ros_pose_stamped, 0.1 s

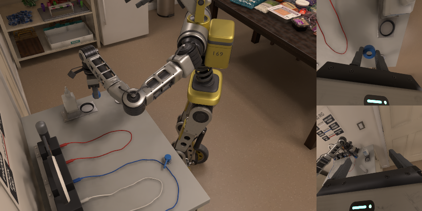R 375 -104 405, 65 70 -30, 69 -71 -16, 110. L 446 305 151, -1 0 -100, 40 -92 0, 34. Base. Camera -39 1227 1016, 15 -71 -68, -98 -21 0
right_pose: {position: {x: 0.3745, y: -0.1035, z: 0.4054}, orientation: {x: -0.764, y: -0.259, z: -0.519, w: 0.282}}
right_gripper: {position: 0.1100}
left_pose: {position: {x: 0.4456, y: 0.3049, z: 0.1512}, orientation: {x: 0.979, y: 0.206, z: -0.004, w: 0.000}}
left_gripper: {position: 0.0341}
base: {forward: 0.0000, left: 0.0000, turn_left: 0.000}

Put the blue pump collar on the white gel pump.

right_pose: {position: {x: 0.3745, y: -0.1035, z: 0.4055}, orientation: {x: -0.764, y: -0.259, z: -0.519, w: 0.283}}
left_pose: {position: {x: 0.4925, y: 0.3099, z: 0.1782}, orientation: {x: 0.964, y: 0.265, z: 0.000, w: 0.000}}
left_gripper: {position: 0.0241}
base: {forward: -0.0002, left: 0.0000, turn_left: 0.000}
